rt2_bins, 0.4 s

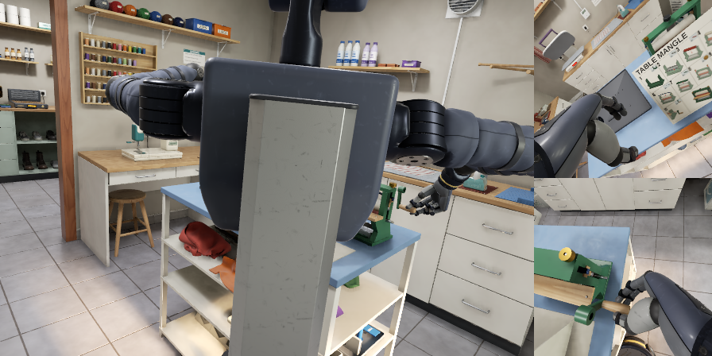R 507 -445 181, 14 73 -67, 54 -62 -56, 13, tips 15 33 124, 23 61 125, 6 61 125, -10 43 56, -22 42 51. L 679 235 341, 0 0 -100, -71 71 0, 56, tips 15 -11 124, 23 -83 125, 7 -83 125, -10 -40 66, -21 -39 60. Base. Camera -560 35 499, 97 0 -24, 3 -99 10

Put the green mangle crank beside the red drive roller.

0 150 115 50 131 125 128 255 128 128 128 128 128 128 128 128 128 128 128 128 128 128 128 128 128 128 128 128 128 105 128 128 128 128 128 128 128 128 128 128 128 128 128 128 128 128 128 128
